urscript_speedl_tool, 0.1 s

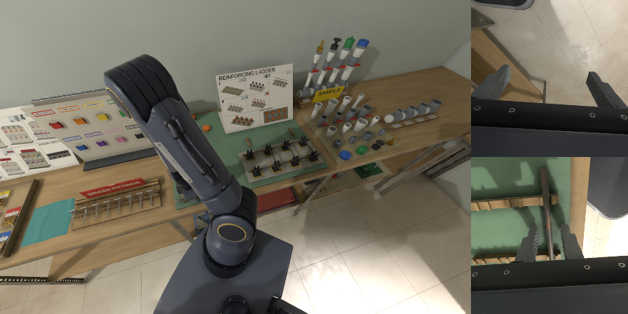R -180 716 305, 0 100 0, 30 0 -96, 32. L -463 482 -263, 0 100 0, -41 0 -91, 110. Base. Head -66 54. Camera 745, 0 81 58, 100 0 0

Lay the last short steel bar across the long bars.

speedl(in_tool([0.001, -0.003, 0.006, 0.00, 0.00, 0.00]), a=5) # right
rq_move(255) # right
speedl(in_tool([0.000, 0.000, 0.000, 0.00, 0.00, 0.00]), a=5) # left
rq_move(0) # left
set_base([0.000, 0.000, 0.00])
set_head([0.00, 0.00])
